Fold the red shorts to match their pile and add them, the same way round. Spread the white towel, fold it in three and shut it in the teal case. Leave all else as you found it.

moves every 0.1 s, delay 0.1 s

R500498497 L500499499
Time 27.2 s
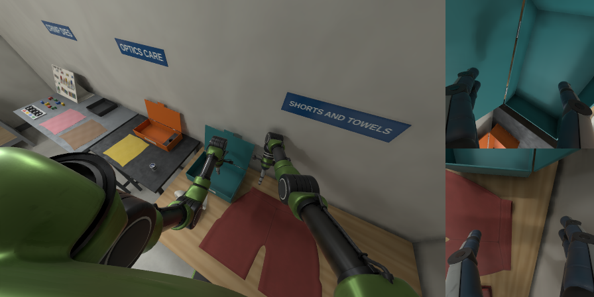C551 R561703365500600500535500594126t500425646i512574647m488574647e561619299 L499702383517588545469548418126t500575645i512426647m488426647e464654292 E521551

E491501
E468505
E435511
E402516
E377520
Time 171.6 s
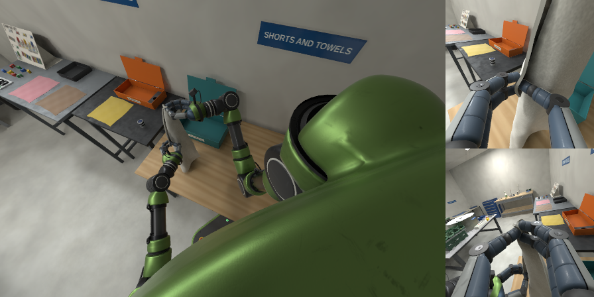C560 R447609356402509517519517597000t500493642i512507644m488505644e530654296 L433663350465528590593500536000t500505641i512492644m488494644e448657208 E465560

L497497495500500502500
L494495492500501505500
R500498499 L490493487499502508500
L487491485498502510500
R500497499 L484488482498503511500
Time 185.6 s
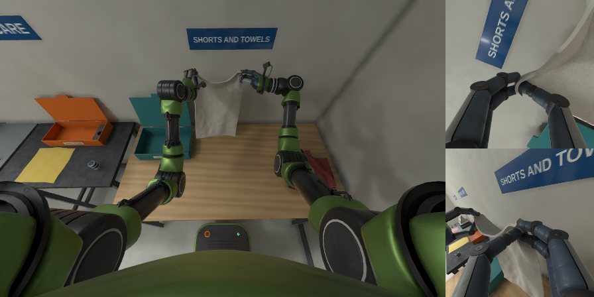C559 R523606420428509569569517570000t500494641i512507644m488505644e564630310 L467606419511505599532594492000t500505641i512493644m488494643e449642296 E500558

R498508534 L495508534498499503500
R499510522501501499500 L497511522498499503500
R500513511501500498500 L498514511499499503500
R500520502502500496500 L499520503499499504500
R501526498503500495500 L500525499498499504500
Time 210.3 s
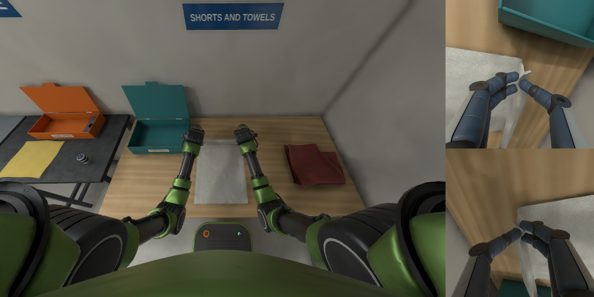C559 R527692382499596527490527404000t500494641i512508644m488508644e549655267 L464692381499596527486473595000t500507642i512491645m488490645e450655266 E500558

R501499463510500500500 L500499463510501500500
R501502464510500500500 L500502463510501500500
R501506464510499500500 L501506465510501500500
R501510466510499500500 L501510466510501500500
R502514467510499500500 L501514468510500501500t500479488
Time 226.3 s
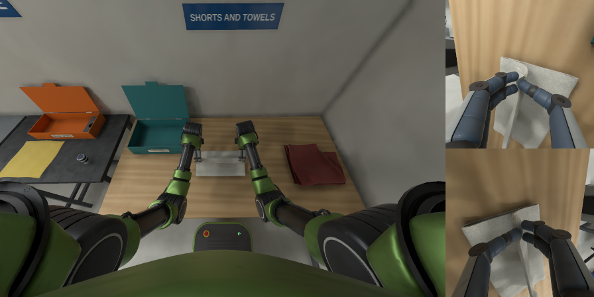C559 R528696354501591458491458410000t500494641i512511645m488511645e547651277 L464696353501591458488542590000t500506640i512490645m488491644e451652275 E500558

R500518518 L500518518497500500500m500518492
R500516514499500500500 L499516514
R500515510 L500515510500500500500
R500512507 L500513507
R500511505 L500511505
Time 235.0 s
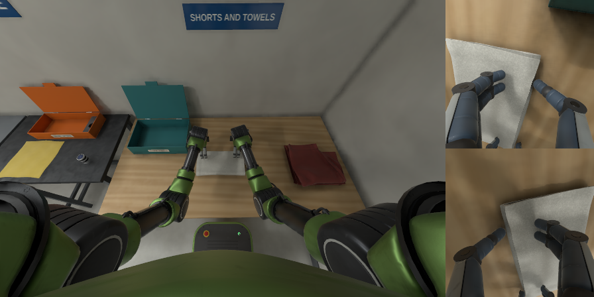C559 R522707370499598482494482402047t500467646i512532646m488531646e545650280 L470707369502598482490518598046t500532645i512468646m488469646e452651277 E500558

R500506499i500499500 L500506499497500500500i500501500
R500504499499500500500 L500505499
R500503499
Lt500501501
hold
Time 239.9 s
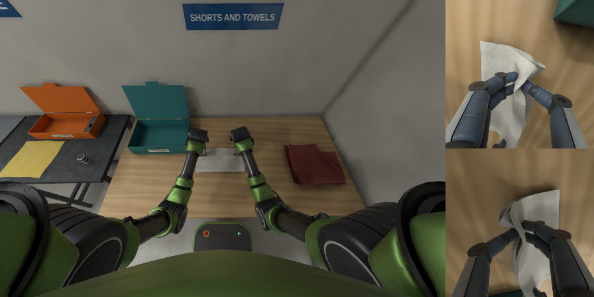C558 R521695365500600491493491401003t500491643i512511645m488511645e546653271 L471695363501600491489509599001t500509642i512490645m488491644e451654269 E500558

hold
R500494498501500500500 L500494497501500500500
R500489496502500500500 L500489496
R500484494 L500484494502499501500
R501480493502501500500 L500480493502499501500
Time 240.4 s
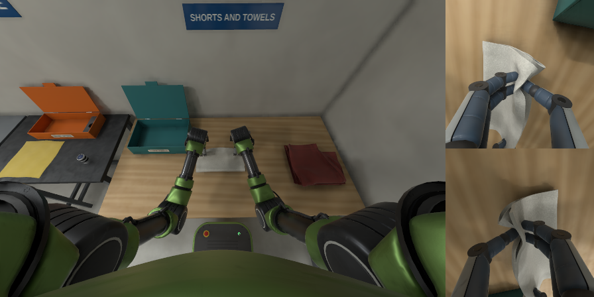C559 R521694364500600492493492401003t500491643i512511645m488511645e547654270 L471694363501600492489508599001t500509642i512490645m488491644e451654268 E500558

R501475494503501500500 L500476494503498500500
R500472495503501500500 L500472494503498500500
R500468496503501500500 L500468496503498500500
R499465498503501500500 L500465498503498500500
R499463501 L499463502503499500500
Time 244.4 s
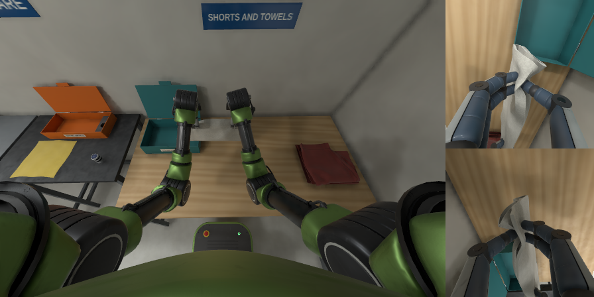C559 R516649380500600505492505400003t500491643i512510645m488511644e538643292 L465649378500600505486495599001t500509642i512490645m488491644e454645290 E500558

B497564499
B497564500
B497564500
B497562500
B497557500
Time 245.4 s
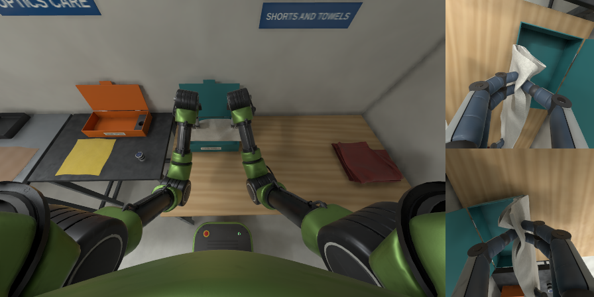C559 R517649380501600505492505400003t500491643i512510645m488511644e540643292 L466649378501600505486495599001t500509642i512490645m488491644e456645290 E500558

B500508500
hold
hold
hold
hold
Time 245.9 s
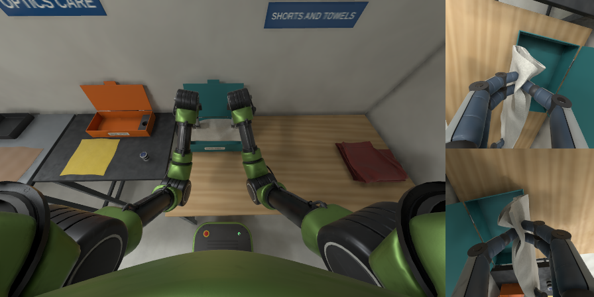C559 R516649380500600505492505400003t500491643i512510645m488511644e538643292 L466649378500600505486495599001t500509642i512490645m488491645e454645290 E500558

hold
hold
hold
hold
R499500503 L499500503
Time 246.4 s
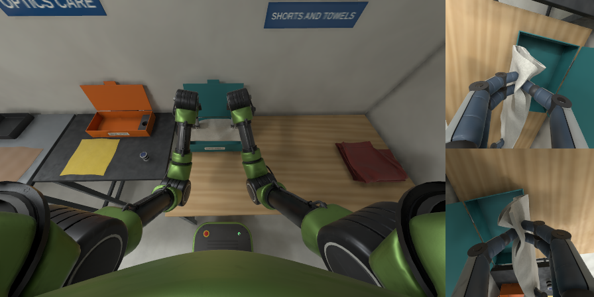C559 R516649380500600505492505400003t500491643i512510645m488511644e539643292 L466649378500600505486495599001t500509642i512490645m488491645e455645290 E500558

R497501507 L497502508
R494504512 L494505514
R492508516 L492508517
R492514518 L492514518
R492519517 L492519516
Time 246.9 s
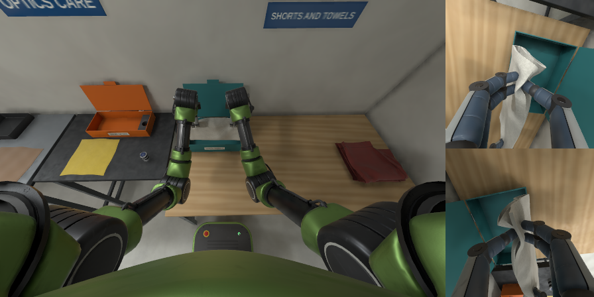C559 R514650383500600505492505400003t500491643i512510645m488511644e537641294 L464650382500600505486495599001t500509642i512490645m488491645e454644292 E500558

R494525513 L494525512
R496528508 L496529508
R498532503 L498532503
R500533500 L499533500
R501535497 L500534497
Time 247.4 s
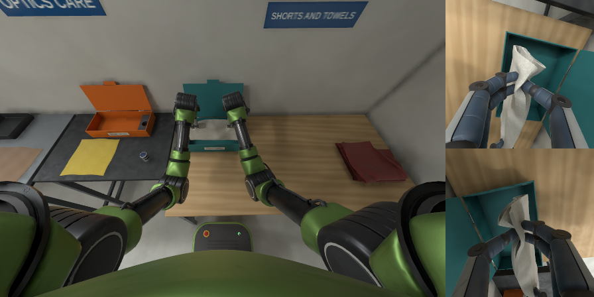C559 R512660388500600505492505400003t500491643i512510645m488511644e537641294 L462660387500600505486495599001t500509642i512490645m488491645e452645291 E500558

R501534495 L500534495
R501533493 L501533493
R501531492 L501531492
R501529494 L501529493
R501527496 L500526497
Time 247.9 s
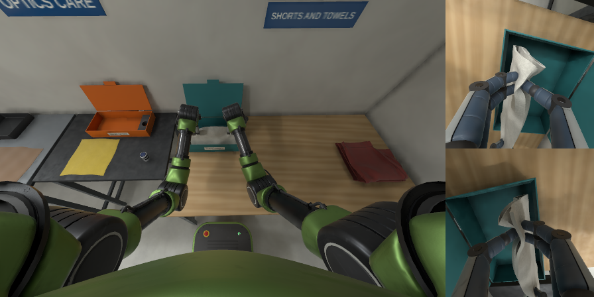C559 R512674387500600505492505400003t500491643i512510645m488511644e539645289 L462674386500600505486495599001t500509642i512490645m488491645e451648285 E500558

R500523503 L500523503
R500520510 L500520510
R500519516502500500500 L500519516502499500500
R500519520 L499519520
R500519523503500500500 L499520523503500500500
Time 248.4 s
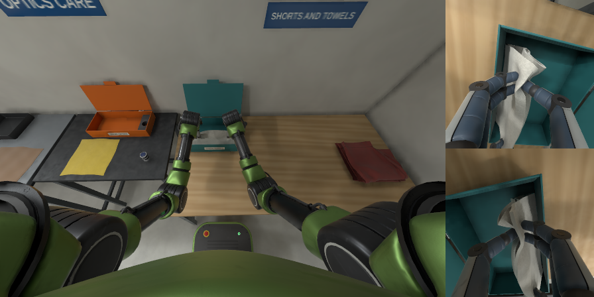C559 R512684389500600505492505400003t500491643i512510645m488511644e539645288 L462684388500600505486495599001t500509642i512490645m488491645e451648284 E500558

R500519524504500500500 L500519525504500500500
R500520525504500500500 L500520525504500500500
R500520525504500500500 L500520525504500500500
R500520526504500500500 L499520525504500500500t500478487
R500520525504500501500 L499520525504500500500
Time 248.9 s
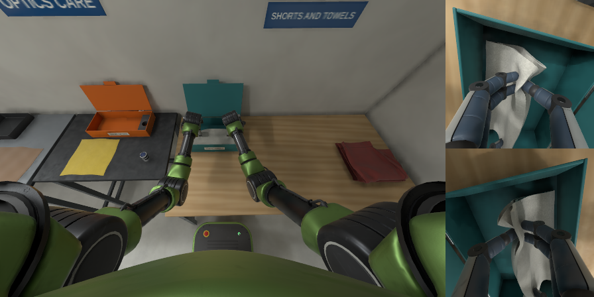C559 R512692399501600509492509401003t500491643i512510645m488511644e538641294 L461693398500600509486491599001t500509642i512490645m488491644e452645290 E500558

R500519524504500501500 L499519524504500500500
R500518521 L500518522504500501500
R500516518503500500500 L500516518
R500514516 L500514516
R500511513 L500511513501500500500
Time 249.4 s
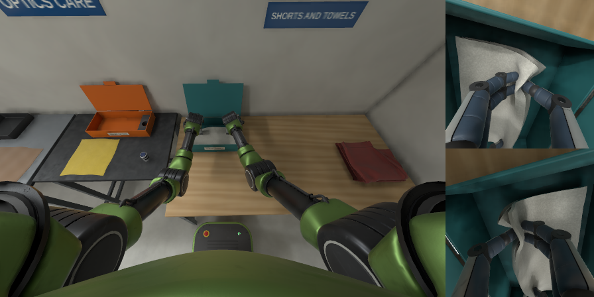C559 R512701409500599513492513401002t500491643i512510645m488511644e536635302 L461701408500599513486487598001t500509642i512490645m488491644e452640298 E500558

R500508510 L500508510
R500504506 L500504506
hold
hold
hold
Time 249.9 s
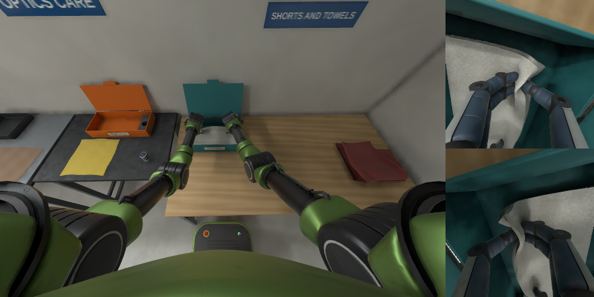C559 R512704413500599514492514401002t500491643i512510645m488511644e535629308 L461704412500599514486486598001t500509642i512490645m488491644e453637302 E500558

hold
hold
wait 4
R501501499t500520489i500484493m500484493 L500501500t500482491i500516493m500515494
R501502500t500519490i500485493m500486494 L500503501t500484492i500514494m500513495
R501503501t500513494i500490496m500490496 L500504501t500489495i500509496m500508497
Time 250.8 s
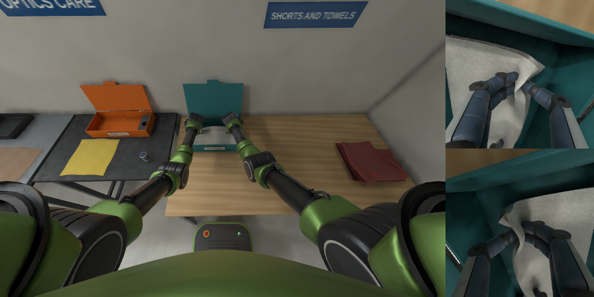C559 R512705414500599514492514401003t500491643i512510645m488511644e535629308 L461705413500599514486486598001t500509643i512490645m488491645e453637303 E500558

R501503500t500500499i500501500m500501500 L500503501t500501500i500500499m500499500
Rt500491502i500508502m500507502 Lt500510502i500492501m500491501
Rt500489502i500509502m500508502 Lt500511503i500491501m500490501
Rt500490503i500508502m500508502 Lt500511502i500491501m500491501
Rt500495501i500504501m500504501 Lt500505501i500496501m500496501
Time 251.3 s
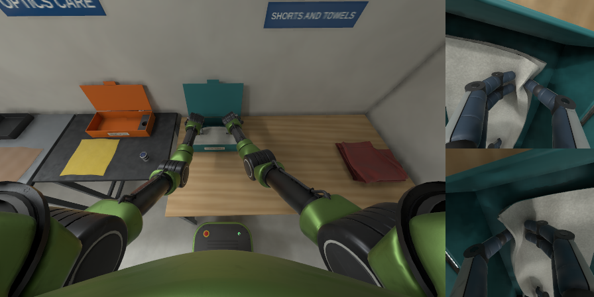C559 R512706414500599514492514401018t500482645i512517646m488517646e535628309 L461706413500599514486486598018t500518645i512483646m488483646e453636304 E500558

Rt500499500m500501500 Lt500501500
Rt500498500i500504500m500503500 Lt500502500i500496500m500497500
Rt500498500 Li500496500m500497500
Rt500497500i500506500m500504500 L500499497t500504500i500493500m500494500
R500498497t500496500i500507500m500505500 Lt500504500i500493500m500493500
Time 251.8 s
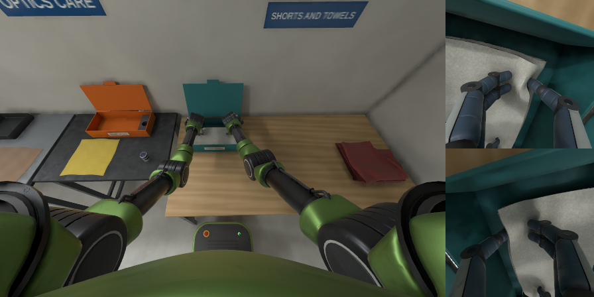C559 R512706414500599514492514401027t500477646i512521647m488521646e535628309 L461706413500599514486486598027t500523645i512479646m488479646e453636304 E500558

Ri500507500m500505500 L500498497t500504500i500492500m500492500
R500497496t500495500i500509500m500506500 L500497497t500504500i500492500m500492500
R501495497i500508500 L500495497t500504500i500492500m500492500
R501492497t500496500i500507500 L500493497
R501488497t500498500m500502500 L501489497i500496501m500498501
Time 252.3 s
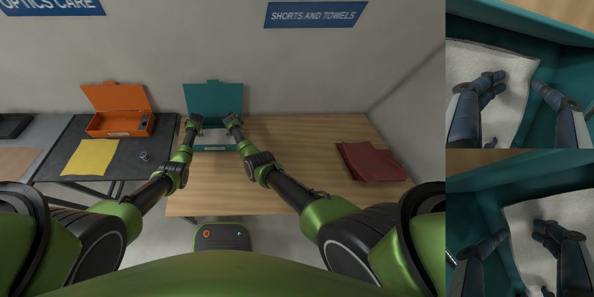C559 R512705414500599514492514401041t500471646i512531646m488528646e535629308 L461705413500599514486486598043t500529645i512468646m488469646e453636303 E500558

R500484497i500499500 L501484498i500501501m500502501
R500480497i500496500 L501480497i500504500m500503500
R500476496 L500476497501500500500m500503500
R500472496501500500500 L500472496502500500500
R501469495502500500500 L500469495502500500500
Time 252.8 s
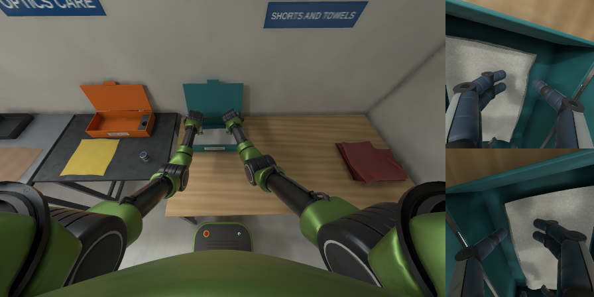C559 R512698413500599515492515401042t500470646i512530646m488529646e536632306 L461698412500599515486485598043t500530645i512470646m488470647e453638301 E500558

R500467494503500500500 L500467495503500500500i500501500
R500467494503500500500 L500468494503500500500
R500471494503500500500 L500471494503500500500
R501479495 L500479495
hold
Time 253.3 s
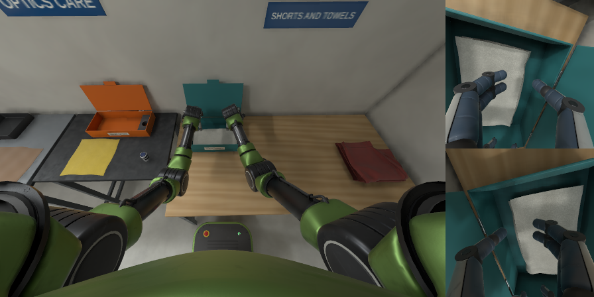C559 R512686411500598519492519402042t500470646i512530646m488529646e537636301 L461686411500598519486481597042t500530645i512471646m488471647e452641297 E500558

hold
R500498499 L501498499
hold
hold
hold
R502495497 L501494499502500500500
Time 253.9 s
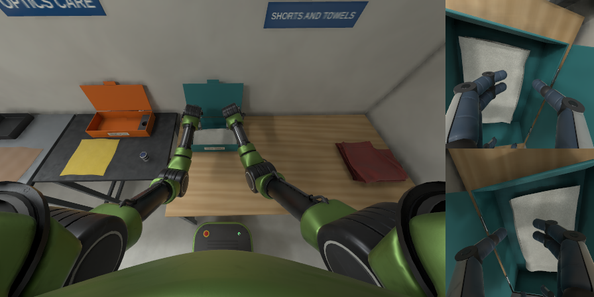C559 R512684411500598519492519402042t500470646i512530646m488529646e537636300 L461684410500598519486481597042t500530645i512471646m488471647e452641296 E500558

R505491495 L502488499503501500500t500501500
R508487492 L503482499505501501500
R510485490500501500500 L504478499507502501500i500499500m500499500
R511483488 L505475499508502501500
R513481487500502500500 L507472499509502501500t500501500
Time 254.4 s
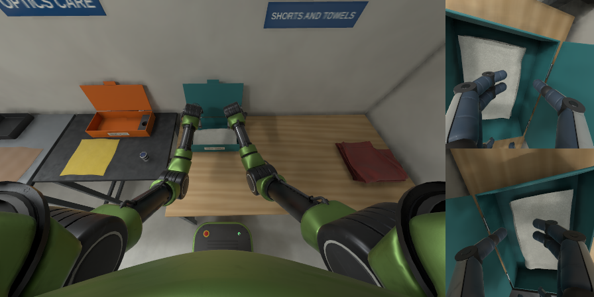C559 R514680409500598519491519402042t500470646i512530646m488529646e538638299 L462679410499597525487475596043t500531645i512471646m488471647e452642295 E500558

R515480485 L508469500510502501500
R517481483500502501500 L509466501511502501500t500501500i500499500m500499500
R519484481 L511463502512503501500
R521486479500502500500 L512462502512503501500t500502500i500498500m500498500
R522488477499502500500 L514461504513502501500
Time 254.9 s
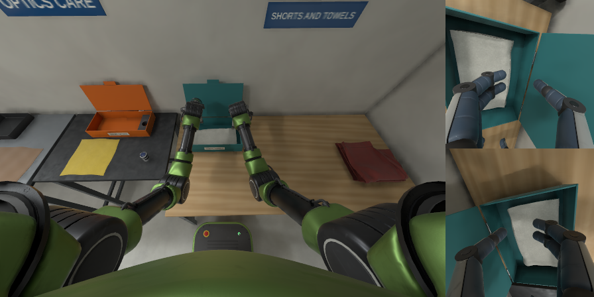C559 R520673403500598519489519403042t500470646i512530646m488529646e541642294 L466666411499592539491461592045t500532645i512470646m488469647e453644291 E500558

R523489475499503500500 L516460506513502502500t500502500i500498500m500498500
R524491474 L517460509514502502500
R525492473499503500500 L518461511514502501500t500502500i500498500m500498500
R526493473 L518463513514502501500t500501500
R526493472499502500500 L519464515513502501500t500501500
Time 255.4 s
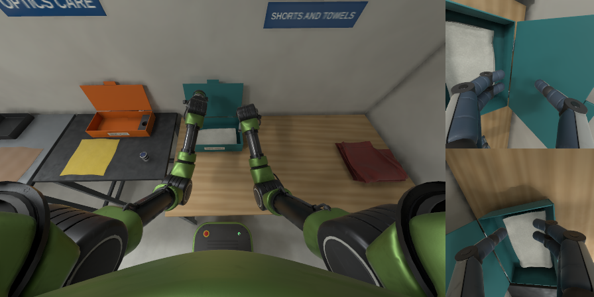C559 R530669393500598519485518403042t500470646i512530646m488529646e545647287 L472650415499583555494445583050t500534645i512467646m488467647e455644291 E500558

R526495472499502501500 L518467517513502502500
R526495472499502501500 L518468519513501501500
R527497473499503500500 L518470522512501501500
R526498474499503500500 L518471525512501501500
R525500476499503500500 L517475528511501501500
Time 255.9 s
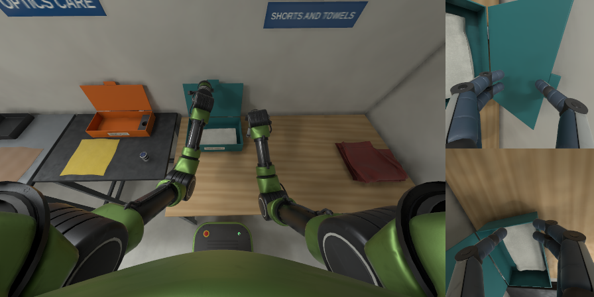C559 R539668383500598518483518403042t500470646i512530646m488529646e549651278 L478638423499574568497432574051t500535645i512467646m488467647e459642294 E500558

R524501477498503500500 L515480529511501501500
R523502479 L512486529509501501500
R521503481498502500500 L508493527507501501500
R519503483498502500500 L505499525
R517504485498502500500 L503502522503500500500
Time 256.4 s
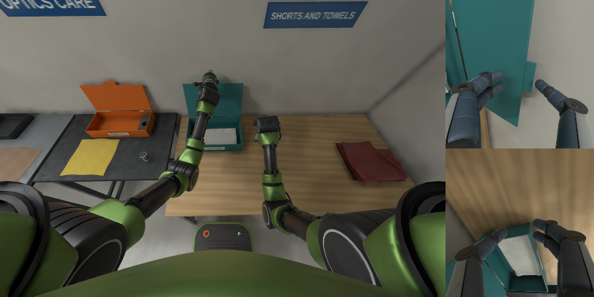C559 R550669374500599516479515404042t500470646i512530646m488529646e553654271 L484631436498563577499423563051t500535645i512467646m488467647e462636302 E500558

R514503487499502500500 L502504520
R512503489499502500500 L501505517502500500500
R507501492 L500503511
hold
hold
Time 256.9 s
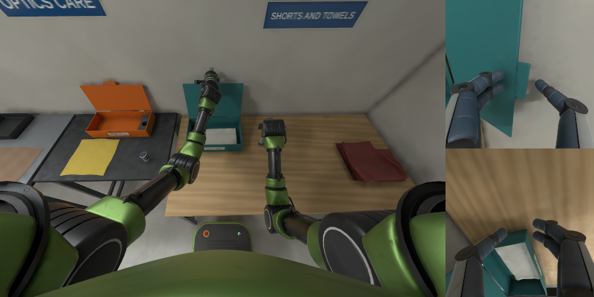C559 R555670369500599514476514404042t500470646i512530646m488529646e554655267 L485633444498562579499421562051t500535645i512467646m488467647e463631307 E500558

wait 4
R499500500
hold
hold
hold
L500502500
L500506502
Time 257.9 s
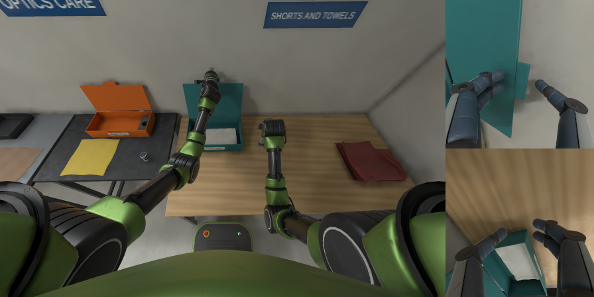C559 R555670369500599514476514404042t500470646i512530646m488529646e554655267 L485633444498561579499421561051t500535645i512467646m488467647e463631307 E500558

L500510502
L499512500t500501500i500498500m500498500
L499514498
L499515496m500499500
L499512496t500501500
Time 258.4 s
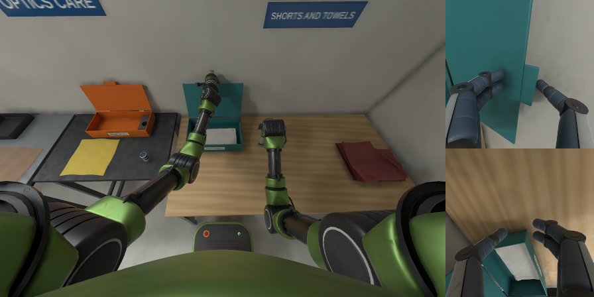C559 R555670369500599514476514404042t500470646i512530646m488529646e554655267 L485638444498562579499421562053t500535645i512465646m488465647e463631307 E500558

L500509495t500499500
L500505494t500495500i500503500m500503500
L500502492t500489498i500507499m500508499
L499499489t500479495i500515497m500515497
L499497487t500470490i500521495m500522494
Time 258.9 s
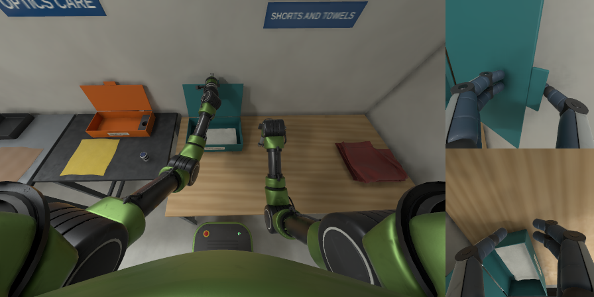C559 R555670370500599514476514404042t500470646i512530646m488529646e554655267 L485640443498561579499421561049t500534645i512468646m488468646e463632306 E500558

L499496485t500470489i500521495m500522494
L499497484t500470489i500522494m500523494
R500500500 L499497483t500475491
L499497482t500478492i500521494
L499497480
